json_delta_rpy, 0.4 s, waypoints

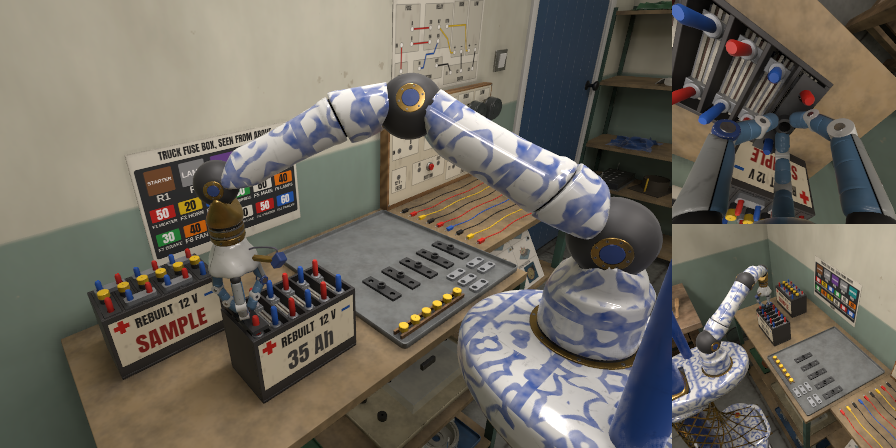R 511 364 180, -2 -2 -100, -8 100 -2, 15, tips 0 -16 145, 15 7 144, -13 5 145. Base. Camera -104 615 666, 71 -55 -45, -63 -77 -4

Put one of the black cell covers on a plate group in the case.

{"arm": {"position": {"x": -0.2, "y": -0.8, "z": -12.0}, "rotation": {"roll": 0.1, "pitch": -0.1, "yaw": 0.0}, "grip": 0.00, "thumb": {"thumb_x": -1.0, "thumb_y": 14.1, "thumb_z": -7.1}, "index": {"index_x": -14.3, "index_y": -12.1, "index_z": -9.8}, "middle": {"middle_x": 9.5, "middle_y": -8.2, "middle_z": -6.2}}, "base": {"forward": 0.0, "left": 0.1, "turn_left": 0.0}}
